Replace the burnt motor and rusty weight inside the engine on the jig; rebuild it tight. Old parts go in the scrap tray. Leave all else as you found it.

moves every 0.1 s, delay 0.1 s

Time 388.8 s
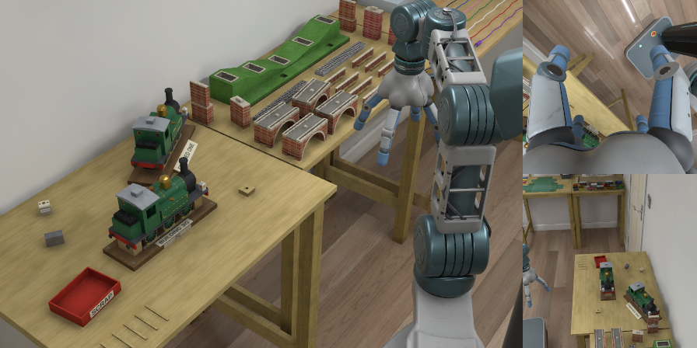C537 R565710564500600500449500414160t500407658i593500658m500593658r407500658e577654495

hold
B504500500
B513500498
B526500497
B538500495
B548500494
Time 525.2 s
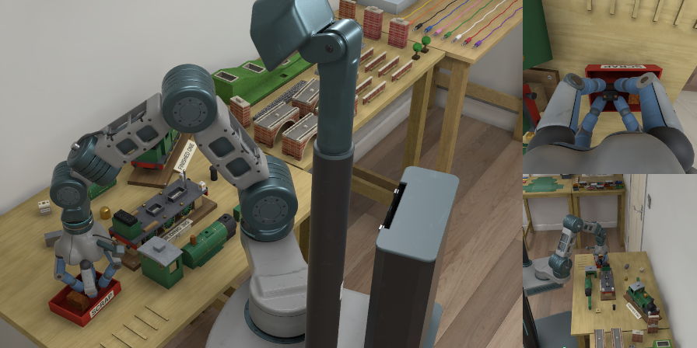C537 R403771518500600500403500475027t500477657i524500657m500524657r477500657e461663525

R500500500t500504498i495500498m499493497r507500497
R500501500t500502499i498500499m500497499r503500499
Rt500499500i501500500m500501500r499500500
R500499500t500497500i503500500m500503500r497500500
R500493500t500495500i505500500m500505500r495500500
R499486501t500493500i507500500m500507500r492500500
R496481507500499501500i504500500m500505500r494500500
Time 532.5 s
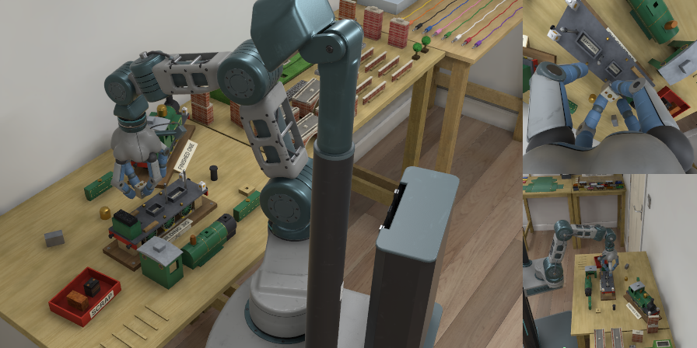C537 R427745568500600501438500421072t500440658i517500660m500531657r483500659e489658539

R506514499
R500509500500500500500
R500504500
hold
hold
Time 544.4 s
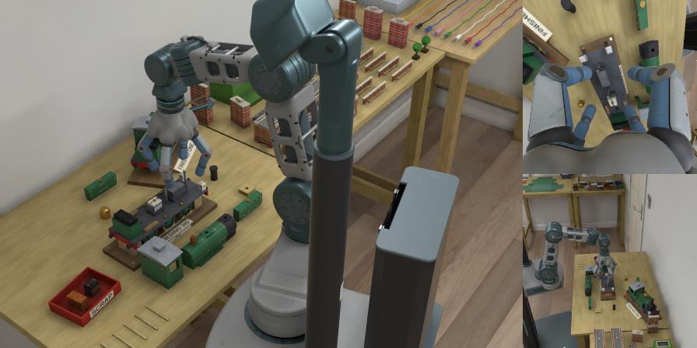C537 R445739577499600500474500403085t500448657i552500657m500552657r448500657e502656538

R521505471500545500500
R523512470500546500500
R523519470499546500500
R521523471499544500500
R519526474499538500500
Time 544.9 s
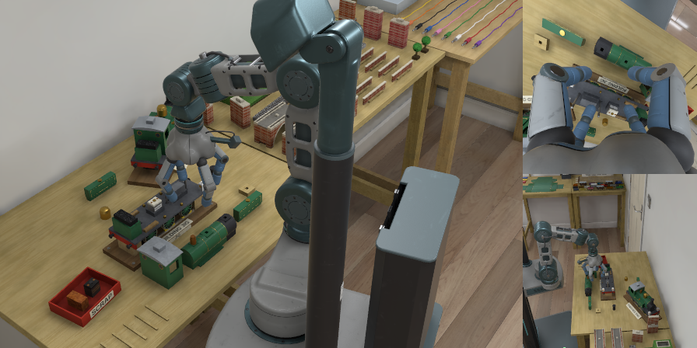C537 R456744562500600500412500453085t500447657i552500657m500552657r448500657e514654529

R517525478499530500500
R512522485499518500500
R506516492500507500500
R502509497
R500503499
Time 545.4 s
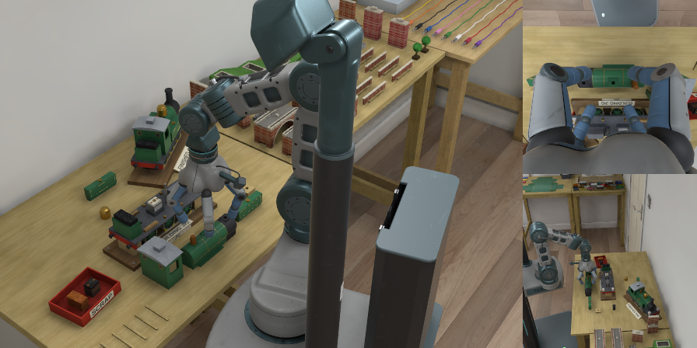C537 R463755554500600501401500488085t500447657i552500657m500552657r448500657e519654527

hold
hold
R500506500
R500513500
R500519500
R500521500
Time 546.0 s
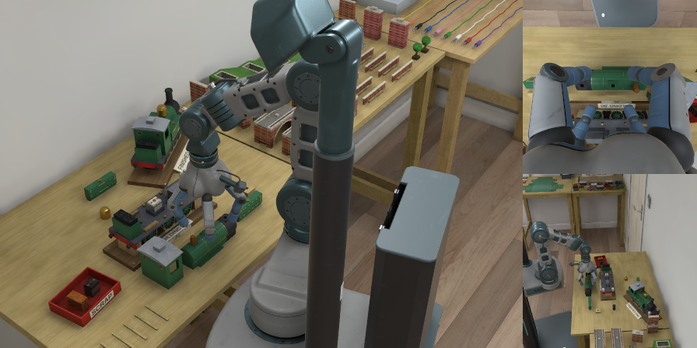C537 R463758554500600500401500487085t500447657i552500657m500552657r448500657e518654528

R500523500
R500523500e486504508
R500519500e489504507
R501514499e491504504
R499508500e496502503
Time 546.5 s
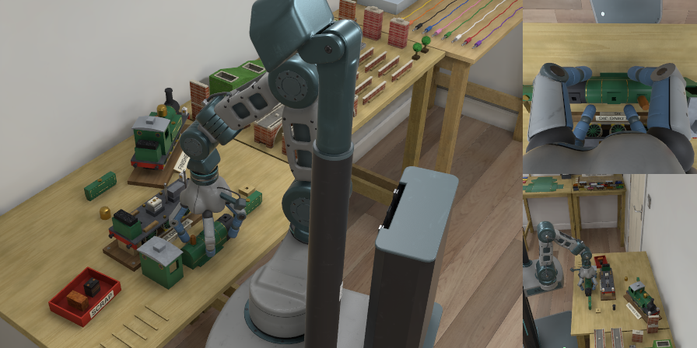C537 R463769554500600500401500487085t500447657i552500657m500552657r448500657e510655531

hold
hold
hold
hold
Rt500511500i488500500m500489500r512500500
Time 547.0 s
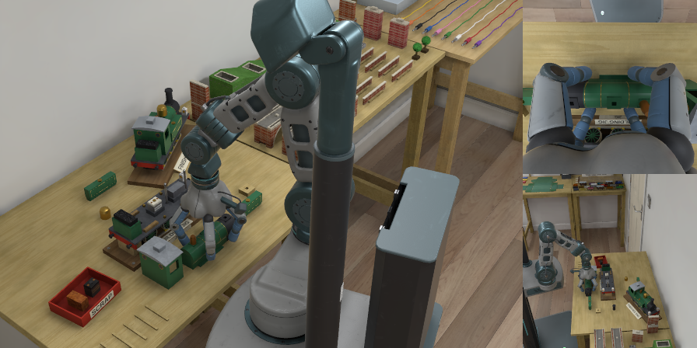C537 R463771554500600500401500487085t500447657i552500657m500552657r448500657e509655532

hold
Rt500511500i488500500m500488500r512500500
Rt500511500i488500500m500489500r512500500
Rt500501500i497500500m500498500r502500500
Rt500504498i491500497m500491497r509500497
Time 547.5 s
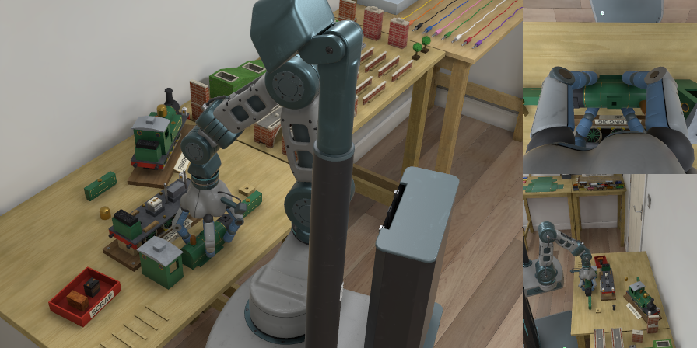C537 R463771554500600500401500487063t500459658i541500658m500542658r459500658e509655532

Rt500509496i484500494m500484494r517500494
Rt500512496i481500493m500482494r519500493
R500496500t500511497r518500494
R500491500
R498484502
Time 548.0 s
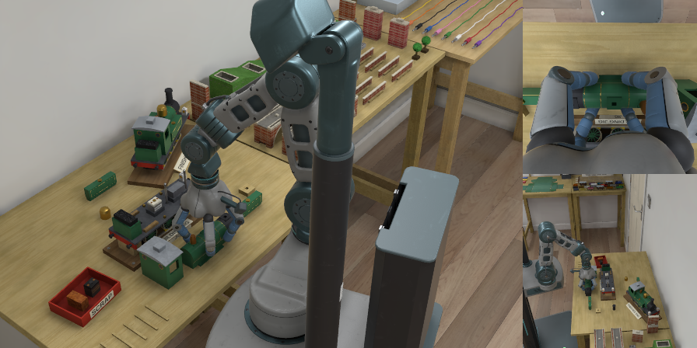C537 R463771554500600500401500487061t500460656i540500657m500540657r460500657e509655532

R495477505
R489470510
R483464515
R478461519
R475461522
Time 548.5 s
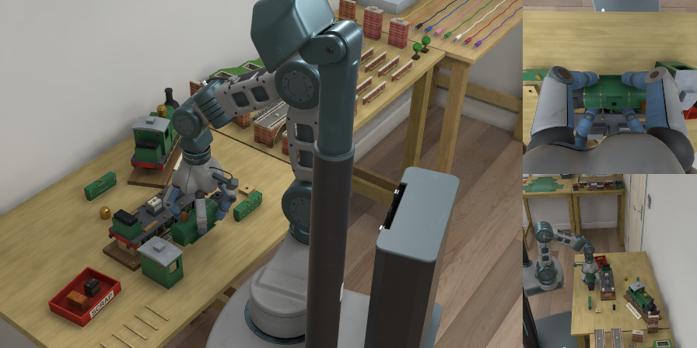C537 R457756559500600500401500487061t500460656i540500657m500540657r460500657e513654530

R473462525
R471465527
R471472526
R473481524
R480496518
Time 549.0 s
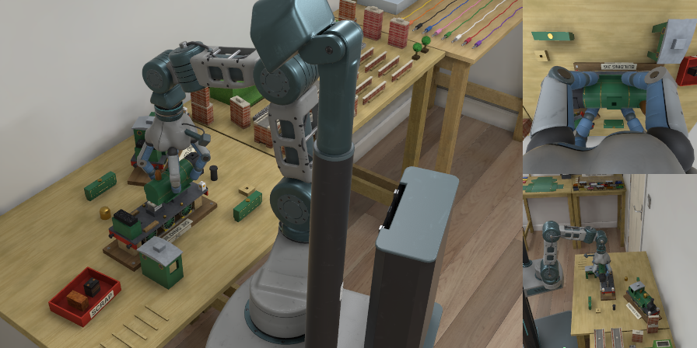C537 R443739572500600500401500487061t500460656i540500657m500540657r460500657e504655535

R488513511
R495521505
R499520502
R500514500
hold
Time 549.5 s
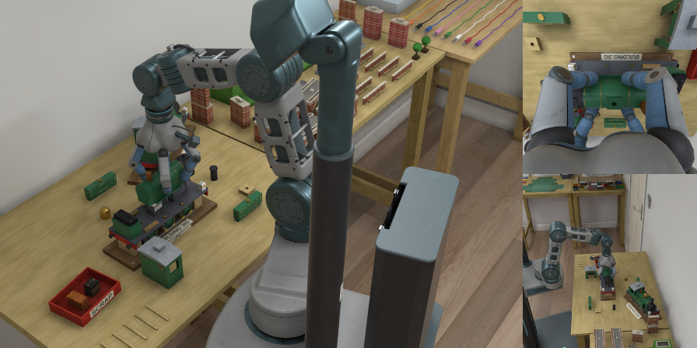C537 R439745576500600500401500487061t500460656i540500657m500540657r460500657e497657539

hold
hold
R500501500
R500503500
R500504500501500500500
R500504499e503503501
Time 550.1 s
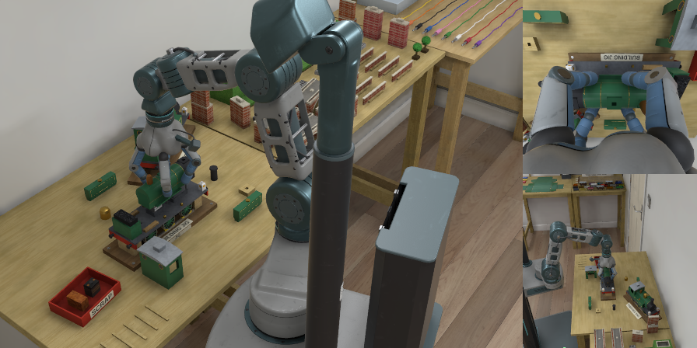C537 R439747576500600500401500487061t500460656i540500657m500540657r460500657e496657540

R500505499e502503502
R501505500
R499505500
R499505500
R500504500
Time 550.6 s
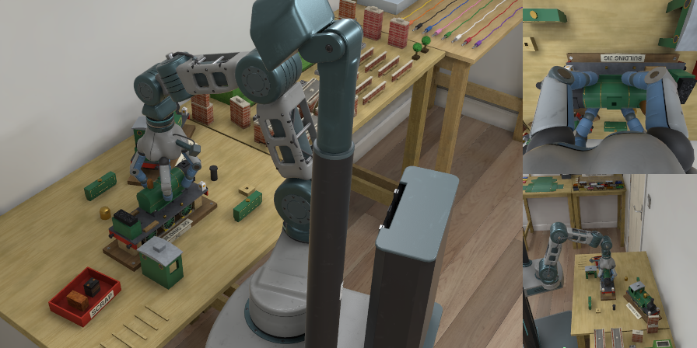C537 R439750576500600501401500487061t500460656i540500657m500540657r460500657e496658540

R500505500
R500505500
R500504500
R500504500
R500505500
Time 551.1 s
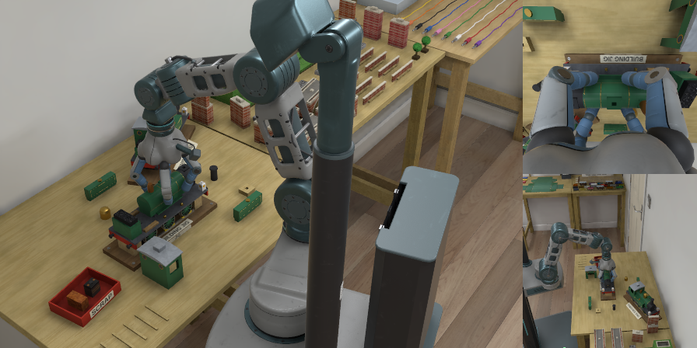C537 R439753576500600501401500487061t500460656i540500657m500540657r460500657e495658541

R500505499
R500505499
R500503500
hold
hold
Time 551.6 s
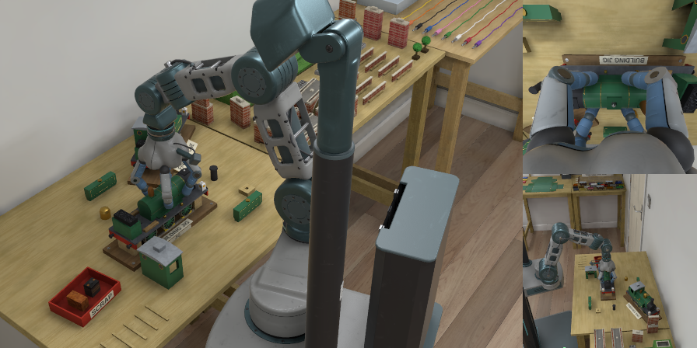C537 R439755576500600501401500487061t500460656i540500657m500540657r460500657e494659541

hold
R500500500t500505499i491500498m500491498r509500498
Rt500501500i499500500m500501500r499500500
Rt500498500i502500500m500502500r498500500
Rt500496500i504500500m500504500r496500500
Rt500489500i512500500m500510500r489500500
Rt500484501i517500500m500516500r484500500
Rt500489501i512500500m500512500r488500500
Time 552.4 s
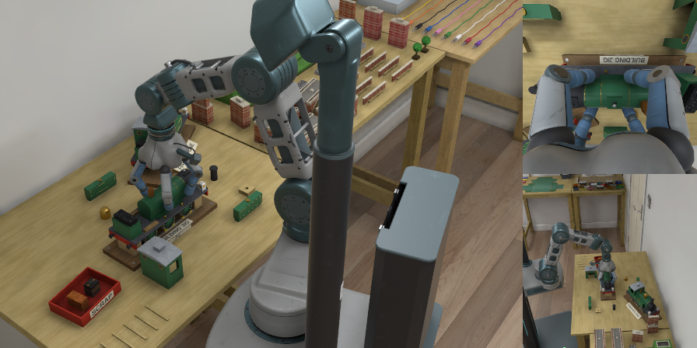C537 R439755576500600501401500487077t500451657i548500658m500548657r452500658e494659541

Rt500496500i505500500m500506500r494500500
Rm500501500r499500500
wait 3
R500493500t500512500i488500500m500488500r512500500
R500484500
R499473500t500512500i488500500m500488500r512500500
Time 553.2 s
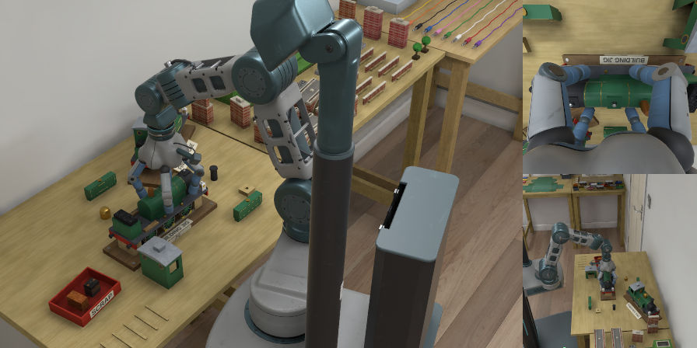C537 R439754576500600501401500487088t500447657i554500658m500554657r446500658e495659541

R495466500500499500500t500511500i487500500m500488500r512500500
R484468502499498500500t500502499i496500499m500496499r504500499
R471477504499496500500t500506499i491500498m500491498r509500498
R460493506500496499500t500501500i498500500m500499500r502500500
R454507506500496499500t500505500i492500499m500493499r507500499
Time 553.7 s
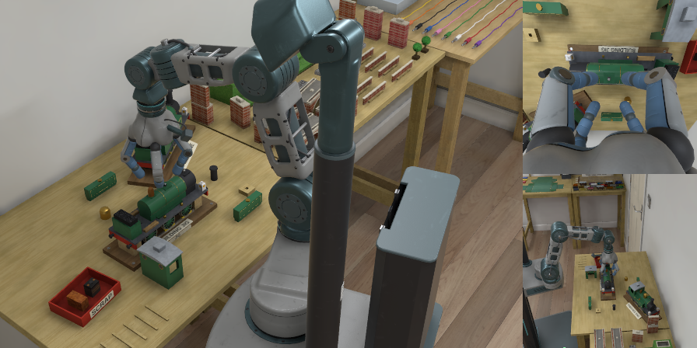C537 R432740577499600501401499484059t500461657i539500657m500539657r461500657e493658541

R453518506500497500500t500502501i499500501m500499501r501500501
R455525506500497500500t500502499i496500499m500496499r504500499
R459530506500497500500t500499501i501500501m500502501r499500501
R462533505500497501500t500500501i502500501m500501501
R469533504500498501500t500500501i502500501m500501501e470522510
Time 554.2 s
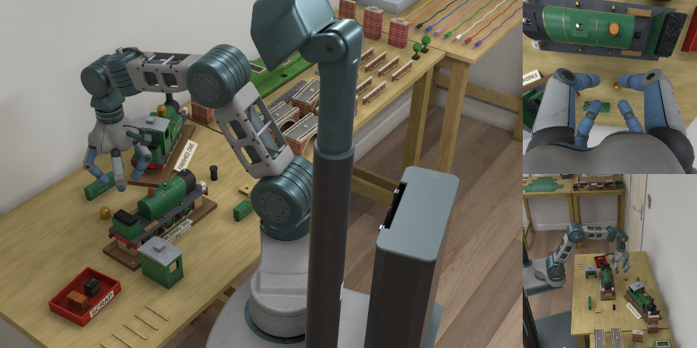C537 R410749580501600500402501478050t500465657i533500657m500535656r466500657e471665548

R476531503i501500500
R486526502501499501500
R493519501
R498509500
hold
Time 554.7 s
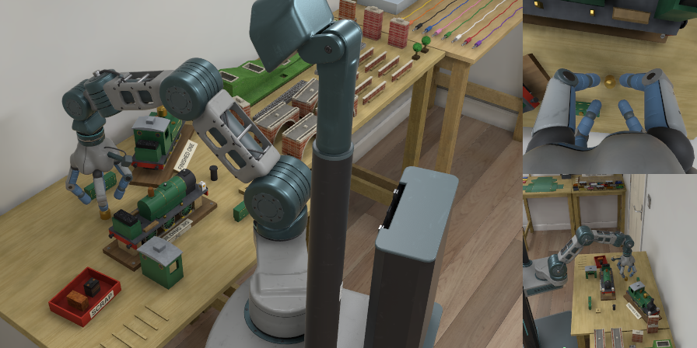C537 R399763581500600500403500476052t500465658i535500657m500536657r464500658e459674551

R500500500
hold
hold
R501506500t500505500i495500500m500495500r505500500
R501512500
R500517500m500495500r505500500
